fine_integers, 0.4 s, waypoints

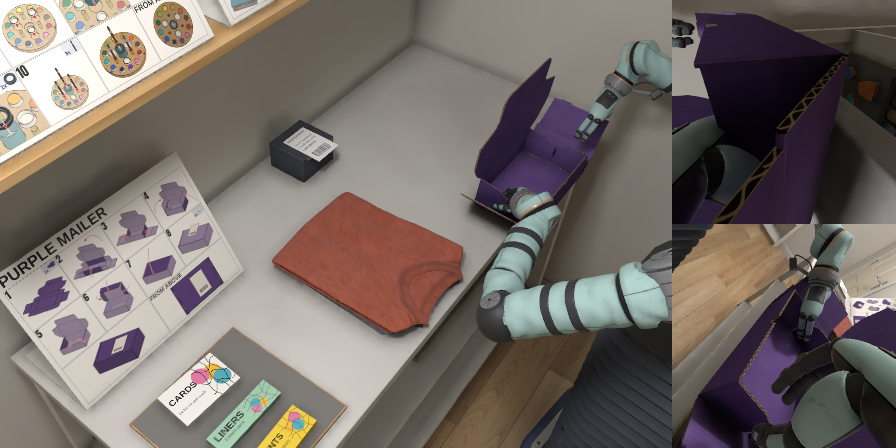R 469 -269 113, 20 1 -98, 0 100 1, 28, tips 13 19 104, 18 60 105, 4 60 105. L 516 0 27, 72 9 -69, -16 99 -4, 0, tips 12 -34 104, 18 -43 105, 3 -44 106. Base. Camera -24 1058 1140, 49 -48 -72, -70 -71 0
46858,-26908,11260,13,29395,141,2849,1263,1874,10427,1792,5986,10512,353,5980,10509,51579,-18,2672,-2045,23273,338,0,1161,-3416,10372,1756,-4253,10497,280,-4435,10595,0,0,0

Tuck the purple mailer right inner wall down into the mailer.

42648,-31350,8598,396,26636,780,3190,1318,1708,10429,1791,6139,10511,353,6193,10509,51591,5,2264,-1994,23062,416,28,1782,-7020,8017,1583,-1945,9156,467,-2949,9611,16,-3,4
